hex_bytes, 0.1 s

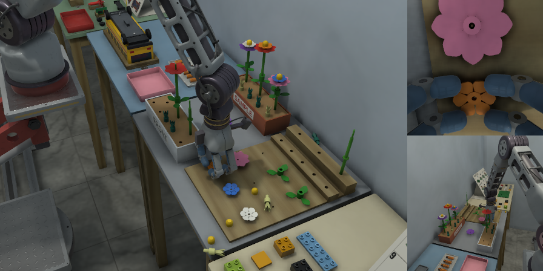R 29 720 733, 0 100 1, 42 1 -91, 19, tips 18 -19 131, 18 16 131, -18 16 131, -18 -16 131. Base. Camera 734, 0 64 77, 100 0 0

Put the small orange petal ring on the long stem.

8008017EB800800800F91800800800800800800800800800800800800800800800
